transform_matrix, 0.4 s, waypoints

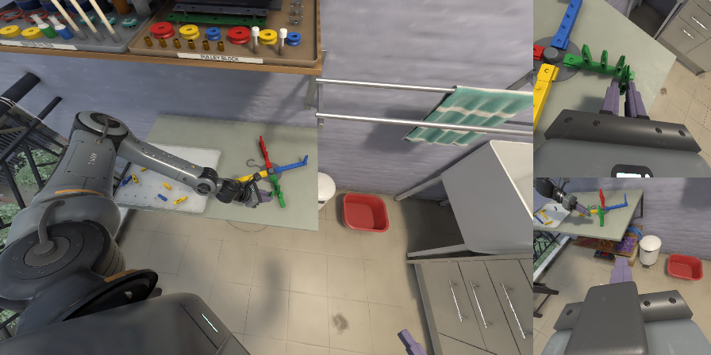R 309 -326 229, 49 76 -43, 84 -55 0, 0. L 424 209 86, 56 -43 -71, -53 -84 10, 15. Base. Camera 209 40 806, 35 29 -89, 63 -77 0
right matrix: 0.237 0.837 0.493 0.309 0.360 -0.547 0.756 -0.326 0.902 -0.002 -0.431 0.229; gripper: 0.000
left matrix: 0.638 -0.530 0.559 0.424 -0.320 -0.842 -0.434 0.209 0.700 0.098 -0.707 0.086; gripper: 0.015
base: 0.000 0.000 0.000

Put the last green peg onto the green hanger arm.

right matrix: 0.236 0.837 0.493 0.309 0.360 -0.546 0.756 -0.327 0.903 -0.002 -0.431 0.229
left matrix: 0.381 -0.552 0.742 0.451 -0.246 -0.834 -0.494 0.158 0.891 0.006 -0.454 0.062; gripper: 0.000
